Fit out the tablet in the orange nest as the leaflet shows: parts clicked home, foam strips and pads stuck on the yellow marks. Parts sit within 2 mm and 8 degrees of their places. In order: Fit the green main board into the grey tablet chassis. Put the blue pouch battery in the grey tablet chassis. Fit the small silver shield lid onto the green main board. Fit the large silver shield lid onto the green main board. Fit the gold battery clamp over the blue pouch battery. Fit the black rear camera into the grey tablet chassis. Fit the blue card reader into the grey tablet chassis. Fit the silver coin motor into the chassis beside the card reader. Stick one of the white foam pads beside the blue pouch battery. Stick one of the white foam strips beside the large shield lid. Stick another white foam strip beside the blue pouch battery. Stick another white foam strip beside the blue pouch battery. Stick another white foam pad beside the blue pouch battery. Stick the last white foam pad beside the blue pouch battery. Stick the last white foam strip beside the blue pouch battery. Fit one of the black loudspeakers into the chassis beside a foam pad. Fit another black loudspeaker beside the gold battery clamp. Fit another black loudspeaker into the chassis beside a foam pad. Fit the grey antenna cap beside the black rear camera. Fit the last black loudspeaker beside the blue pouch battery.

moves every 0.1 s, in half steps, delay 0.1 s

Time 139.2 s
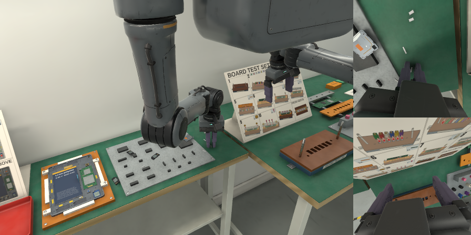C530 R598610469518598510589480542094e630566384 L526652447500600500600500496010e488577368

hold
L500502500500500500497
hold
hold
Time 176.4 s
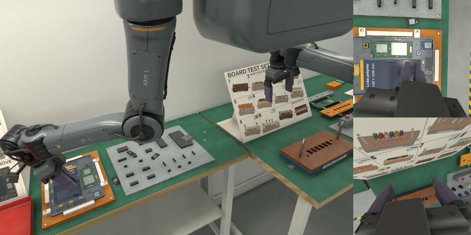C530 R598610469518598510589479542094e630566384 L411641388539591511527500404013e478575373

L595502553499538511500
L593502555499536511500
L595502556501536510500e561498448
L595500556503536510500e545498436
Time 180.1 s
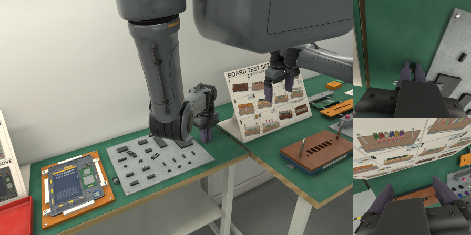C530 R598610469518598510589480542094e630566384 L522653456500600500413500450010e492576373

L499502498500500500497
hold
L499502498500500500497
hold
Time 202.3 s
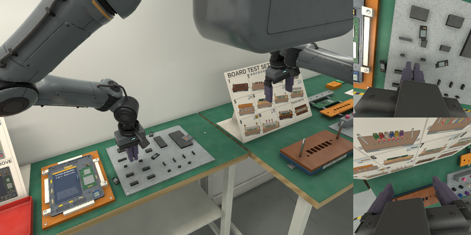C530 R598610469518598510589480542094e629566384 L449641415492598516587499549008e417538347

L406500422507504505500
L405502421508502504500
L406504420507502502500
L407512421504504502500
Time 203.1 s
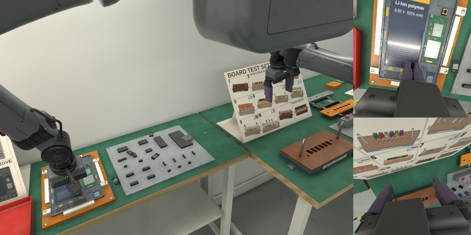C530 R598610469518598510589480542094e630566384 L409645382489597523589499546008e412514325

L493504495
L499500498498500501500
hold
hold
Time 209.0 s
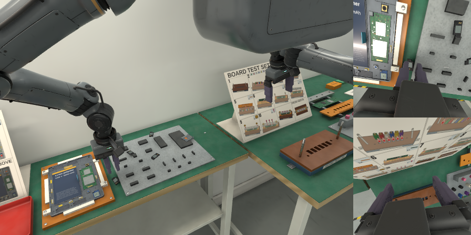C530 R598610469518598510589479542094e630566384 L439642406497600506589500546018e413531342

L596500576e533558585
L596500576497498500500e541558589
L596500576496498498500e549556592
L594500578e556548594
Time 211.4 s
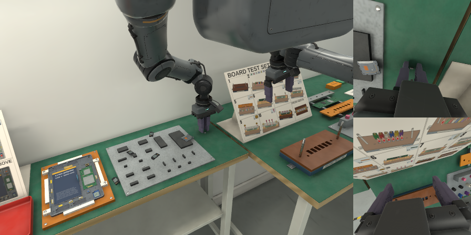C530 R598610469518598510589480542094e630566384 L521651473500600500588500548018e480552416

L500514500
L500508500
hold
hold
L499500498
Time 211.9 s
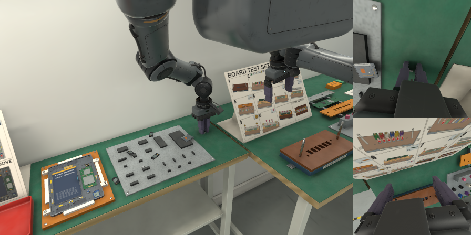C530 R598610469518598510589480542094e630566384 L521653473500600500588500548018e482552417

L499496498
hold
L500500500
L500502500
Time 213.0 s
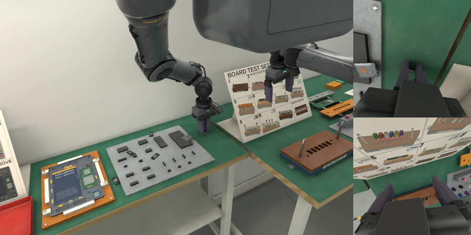C530 R598610469518598510589480542094e630566384 L521652473500600500588500548011e481552416

hold
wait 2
L500492500
L500482500
L498472501
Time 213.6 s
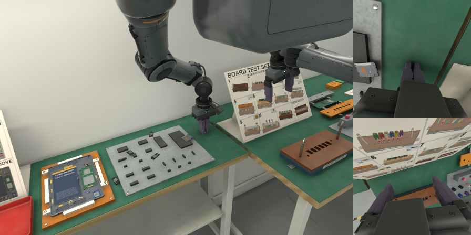C530 R598610469518598510589480542094e630566384 L521652473500600500588500548008e481552416

L498468501
L500478500
hold
L500500500
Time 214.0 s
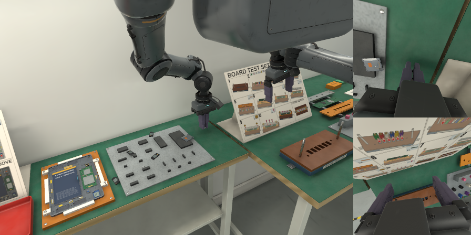C530 R598610469518598510589480542094e630566384 L521646473500600500588500548008e478552416

hold
L497498497
L481488484501500502500
L459480467
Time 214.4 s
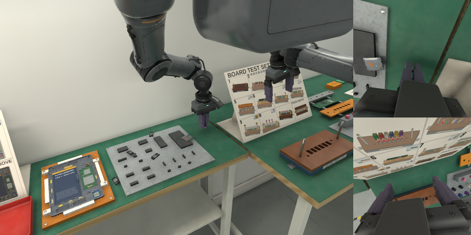C530 R598610469518598510589479542094e630566384 L520645471500600501588500548008e475553415

L432482447504500502500e412516454
L415486433505500503500
L407494424504500502500
L408498426504502502500
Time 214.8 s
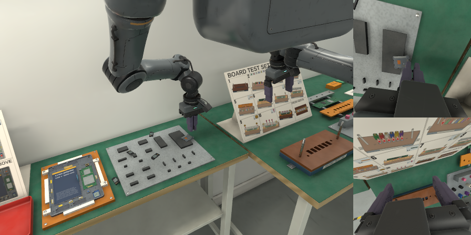C530 R598610469518598510589480542094e629566384 L505641460498600504588500548008e460555406

L407500424505502503500
L408502426505500503500
L407502424505500503500e417478413
L407500427505500503500
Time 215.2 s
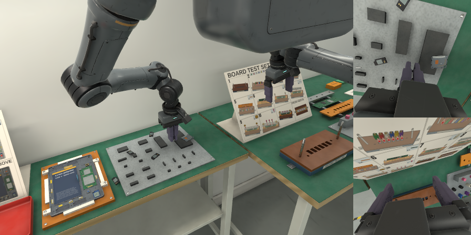C530 R598610469518598510589480542094e629566384 L485641444496600508588500547008e440556387

L408500428504500502500
L410502427504500502500
L408502426505500503500
L408500426505500503500e445438407
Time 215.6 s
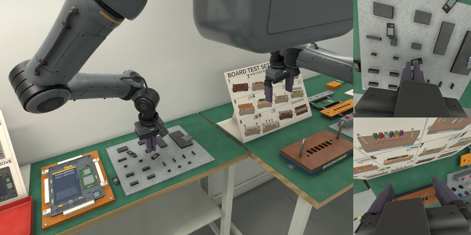C530 R598610469518598510589480542094e629566384 L464641427494599512588500547008e424548366

L408500426505502503500
L407500430507502502500
L408500426507500502500
L408500426505500503500
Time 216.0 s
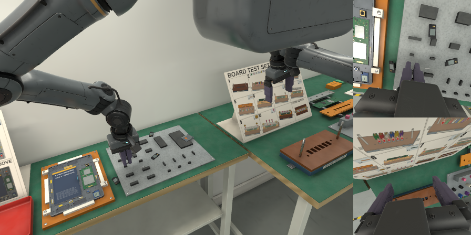C530 R598610469518598510589480542094e629566384 L444641411492598516589500546008e414534347

L407500427505500503500
L408500428507500502500
L408502426507500502500
L408506426505500503500
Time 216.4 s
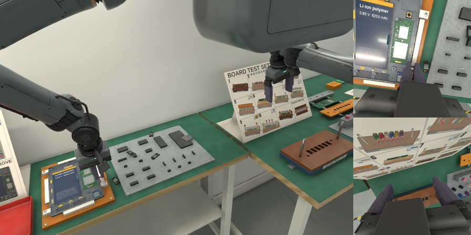C530 R598610469518598510589480542094e629566384 L424641395490597521589500546008e411520332

L410512427
L414520432501500502500
L432520445
L456516464
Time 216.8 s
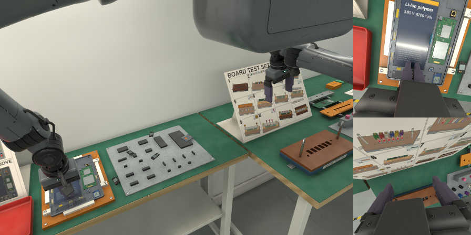C530 R598610469518598510589480542094e630566384 L404645379488597522589500546008e411512325

L479510481
hold
hold
hold
L498504501
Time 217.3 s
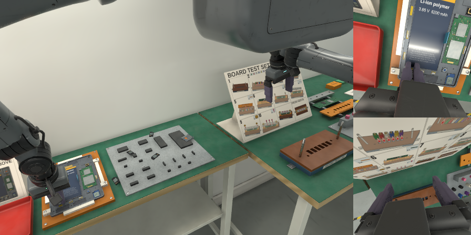C530 R598610469518598510589480542094e630566384 L400646376488597523589500546008e411512324

L498508501
L500508500
L502506499501502502507
hold
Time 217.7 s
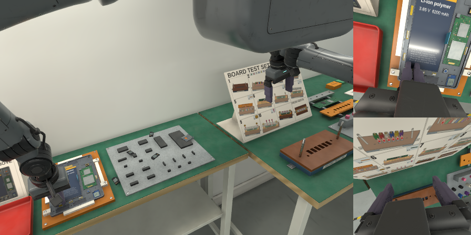C530 R598610469518598510589480542094e630566384 L400647376488597523589500546008e411513325

L500500500500500500500
hold
hold
L500492500
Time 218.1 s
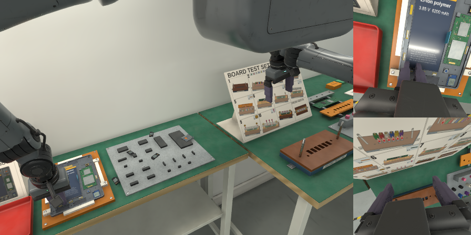C530 R598610469518598510589480542094e630566384 L400648376488597523589500546015e412513325

L500486500499500498500
L498490501492500496500
L498498504485500492500
L498502507484500490500
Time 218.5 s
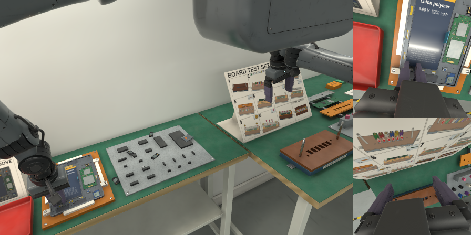C530 R598610469518598510589480542094e630566384 L400646376489597521589500546015e411512325

L497502505482500491500
L500502500488500495500
L500504500
hold
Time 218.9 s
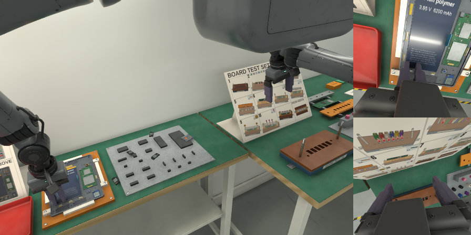C530 R598610469518598510589480542094e630565384 L400646377495599510589500546015e411515328

L500502500
hold
hold
L502498499522500510503
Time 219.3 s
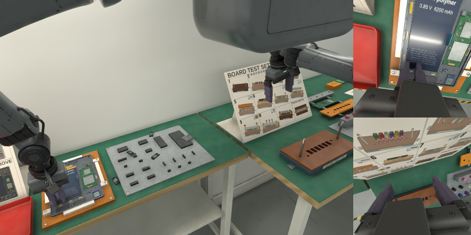C530 R598610469518598510589480542094e630565384 L400647377495599509589500546015e411515328

L503494500541500520500
L504492492531498515500
hold
hold
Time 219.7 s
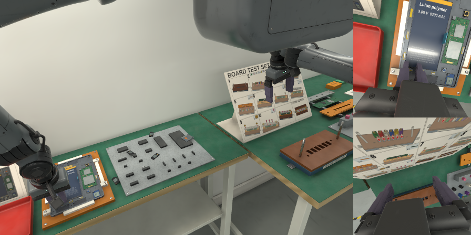C530 R598610469518598510589480542094e630566384 L400646376485595528589500546018e412511323

hold
hold
hold
hold
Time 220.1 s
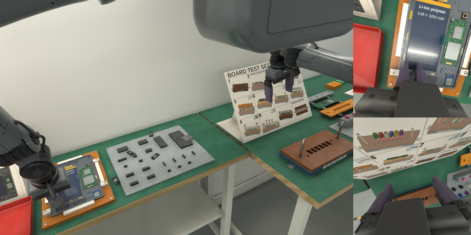C530 R598610469518598510589480542094e630566384 L400646376485595529589500546018e412511323

L500504500
L500508500
L500510500
L500512500
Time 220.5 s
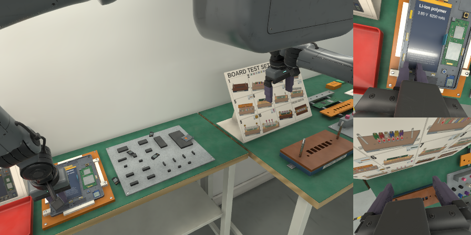C530 R598610469518598510589480542094e630566384 L400647376485595529589500546018e412512323

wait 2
L500500500
L502498499
hold
L500500500
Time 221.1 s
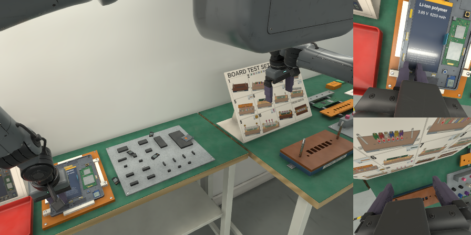C530 R598610469518598510589480542094e630566384 L400647376485595529589500546018e412513324

hold
hold
hold
L500500500500500500490
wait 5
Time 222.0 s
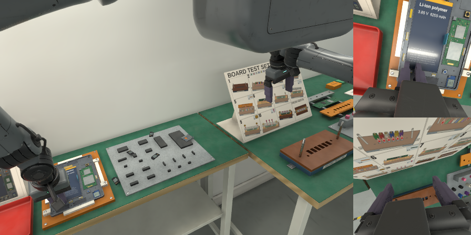C530 R598610469518598510589480542094e630566384 L400647376485595529589500546007e412513324

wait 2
L500498500
L500496500
L499496498
L499498498500498500500
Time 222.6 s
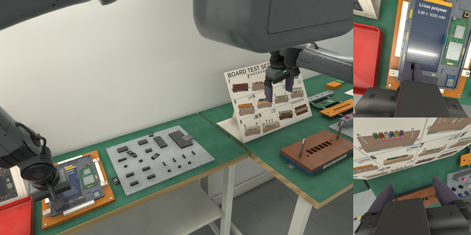C530 R598610469518598510589480542094e630566384 L400647376485595529589500546008e412512323

L499502498500496500500
L500506500500498500507
hold
hold
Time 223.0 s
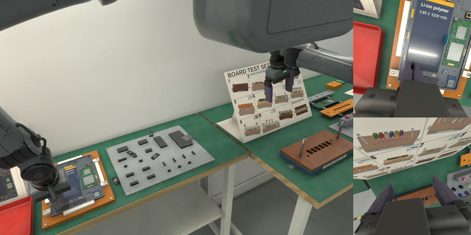C530 R598610469518598510589480542094e630566384 L400648376485595529588500548008e412513323

hold
L500498500
L500492500
L500488500497500500500
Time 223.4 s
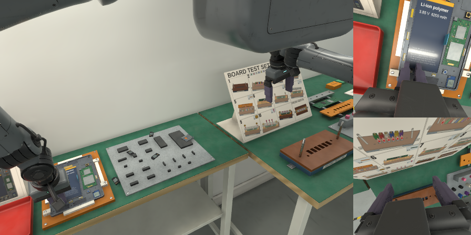C530 R598610469518598510589480542094e630566384 L400647376485595529588500548015e412513323

L498492501488500495500
L498498504480500488500
L498502504476500487500e490508529
L498502501476500487500
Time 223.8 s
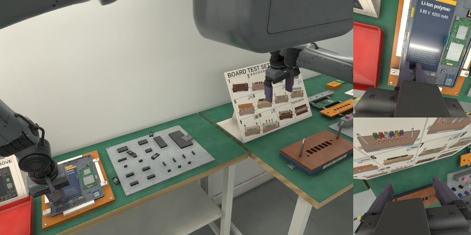C530 R598610469518598510589480542094e630566384 L400646376490598519588500548015e411512325

L497502503485500492500
L500506497
hold
hold
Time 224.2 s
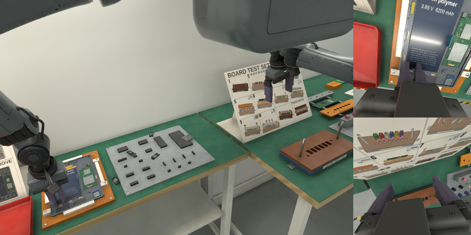C530 R598610469518598510589479542094e630566384 L400647376495599510588500548015e410514329

hold
hold
L501500502500500500485
hold
hold
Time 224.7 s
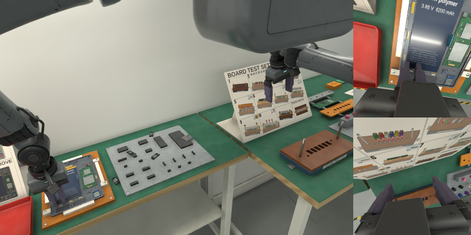C530 R598610469518598510589480542094e630566384 L400647376495599510588500548015e410514329

hold
hold
hold
hold
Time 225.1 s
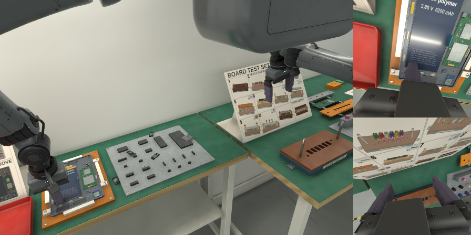C530 R598610469518598510589480542094e630566384 L400647377495599510588500548000e410514329

hold
L500502500
L500504500
L500506500
L500506500
hold
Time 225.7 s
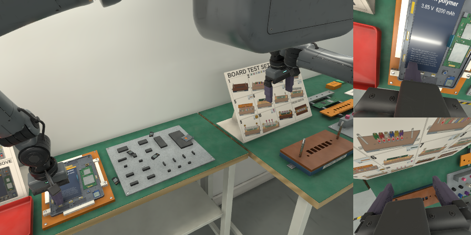C530 R598610469518598510589480542094e630566384 L400648377495599510588500548000e410515329

hold
hold
L501494502
L501484502500500500521
